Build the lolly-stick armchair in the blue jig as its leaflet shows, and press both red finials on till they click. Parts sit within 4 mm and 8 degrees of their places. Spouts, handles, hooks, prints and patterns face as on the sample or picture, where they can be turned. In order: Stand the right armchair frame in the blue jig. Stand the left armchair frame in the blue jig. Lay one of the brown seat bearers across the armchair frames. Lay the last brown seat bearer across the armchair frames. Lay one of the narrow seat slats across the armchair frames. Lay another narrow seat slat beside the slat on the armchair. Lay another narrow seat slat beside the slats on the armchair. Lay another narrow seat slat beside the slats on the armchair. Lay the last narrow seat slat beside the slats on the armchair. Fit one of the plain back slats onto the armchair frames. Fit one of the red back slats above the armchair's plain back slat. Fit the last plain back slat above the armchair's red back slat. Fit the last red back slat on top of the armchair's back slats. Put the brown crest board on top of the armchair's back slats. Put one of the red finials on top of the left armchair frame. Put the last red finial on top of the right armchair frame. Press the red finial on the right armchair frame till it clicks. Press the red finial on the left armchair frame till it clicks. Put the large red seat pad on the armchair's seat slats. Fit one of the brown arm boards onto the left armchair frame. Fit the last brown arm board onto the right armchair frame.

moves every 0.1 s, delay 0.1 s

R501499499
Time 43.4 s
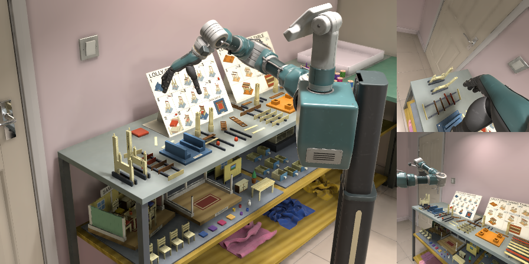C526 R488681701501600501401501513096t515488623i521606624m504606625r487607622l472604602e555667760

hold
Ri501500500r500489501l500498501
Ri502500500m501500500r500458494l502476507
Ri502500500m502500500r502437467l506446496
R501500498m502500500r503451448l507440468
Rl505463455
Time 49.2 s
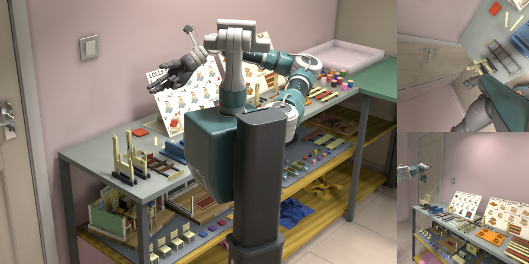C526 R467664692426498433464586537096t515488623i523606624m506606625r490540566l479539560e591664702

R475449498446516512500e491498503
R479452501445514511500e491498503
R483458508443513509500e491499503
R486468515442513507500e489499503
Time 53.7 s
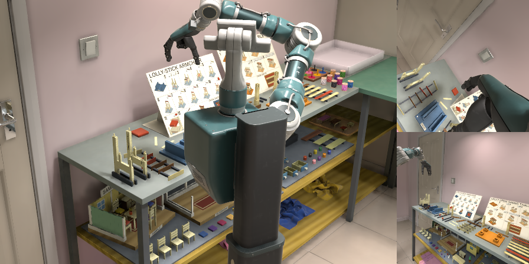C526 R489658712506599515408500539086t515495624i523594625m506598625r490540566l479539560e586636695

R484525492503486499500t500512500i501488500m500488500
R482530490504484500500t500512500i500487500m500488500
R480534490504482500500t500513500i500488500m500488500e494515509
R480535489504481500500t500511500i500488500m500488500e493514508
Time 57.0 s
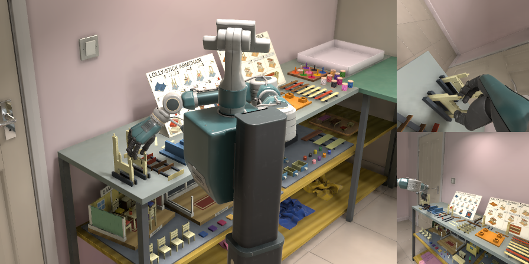C526 R450742699468591527432498427022t515528624i524566625m506565625r490540566l479539560e560685709

R499508498
R499503499
hold
R500500499
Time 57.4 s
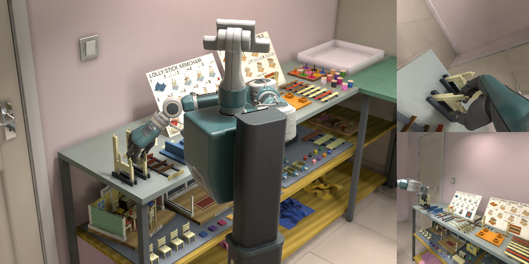C526 R450745699468591527432498427022t515528624i524566625m506565625r490540566l479539560e559687708

hold
Rt500503500i500498500m500497500
Rt500505500i500496500m500495500
Rt500505500i500496500m500495500
Rt500505500i500495500m500494500
Rt500505500i500495500m500494500
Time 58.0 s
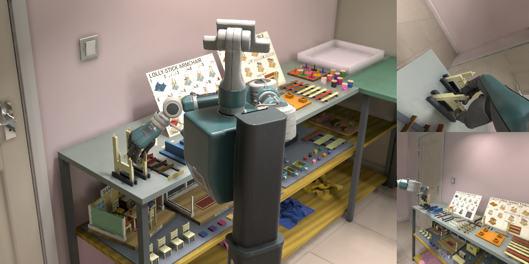C526 R450745699468591528432498427014t515532625i524562625m506561626r490540566l479539560e559687708

Rt500505500i500495500m500494500
Rt499500500i500495500m500499499
Rt500500499i500495500
Rt500506498i499499499m500496498l500500499
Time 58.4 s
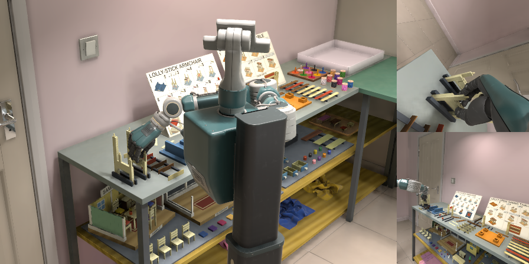C526 R450745699468591528432498427007t515534625i524557626m506557626r490540566l479539560e559687708

Rt501512497i499498499m500494499r500501498l500500498
Rt502515496i499496498m500493498r500500497l500500497
Ri499495498r500500497
Rm499492496r500500497l501500497
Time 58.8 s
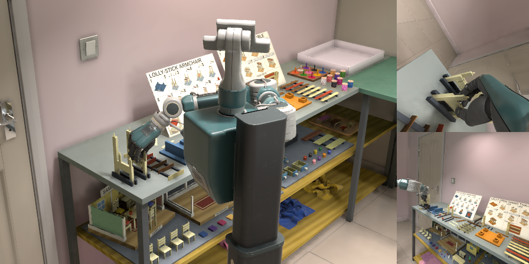C526 R450745699468591528432498427005t515536625i524557626m507556626r490540564l479539558e559687708

Rt501513496r500500497
Rr500500497l501501498
Rr500500497l500500498
hold
Rr500501497l500500498
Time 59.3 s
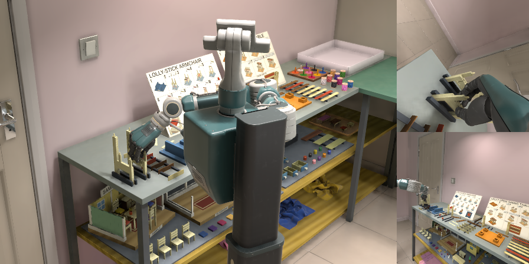C526 R450745699468591527432498427005t515536625i524556625m506556626r491540559l479539554e559687708

hold
hold
R500495499r499501499l500501499
R500490499
R502484501e502491501
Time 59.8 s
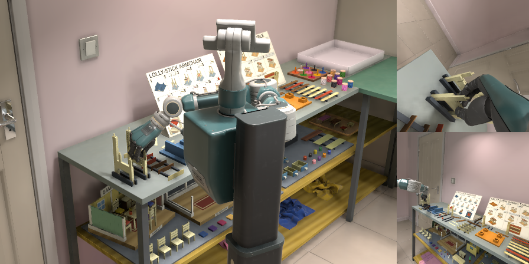C526 R450744699468591527432498427005t515536625i524556625m506555625r490541557l479540552e559687708

R506481504r500501499l500501499e507490501
R514481511e514490501
R522482519500500500500
R529481526
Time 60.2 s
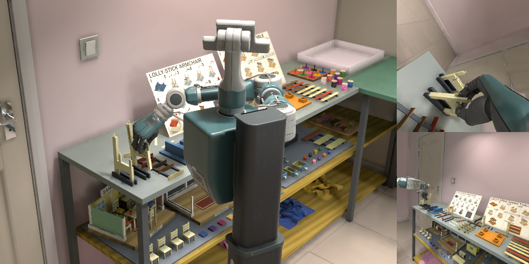C526 R454737703468591528432498427003t514537624i524557625m506554625r490542556l478541551e563683709

R533480530
R535480531500500500500e532497495
R535480532e528494495
R535480532499500500500e527495494
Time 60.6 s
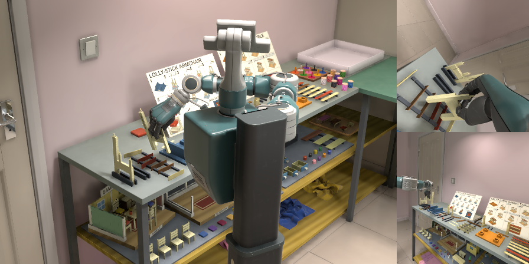C526 R468728716468591527432498427003t514537624i524557625m506554625r490542556l478541551e576681707

R535483532e523499494
R536489533500501501500e521500494
R536498533t503511497i499494498r500501500e519501494
R534507531
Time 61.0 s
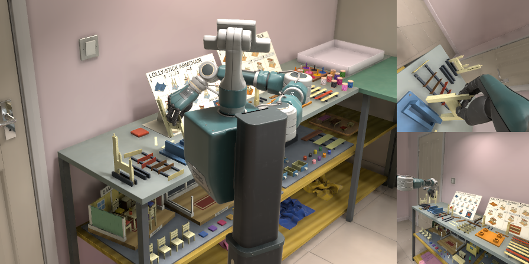C526 R484723731467590527431496427003t514537624i524557625m506554625r490542556l478541551e587680705

R529514526499500500500
R523516520
R517513516
R511509510
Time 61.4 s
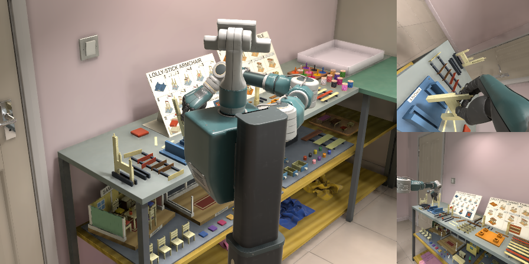C526 R496728741466591526431495427003t515537625i524557625m506554625r490543556l478541551e592683703

R507506505
R503502502
R501500500
hold
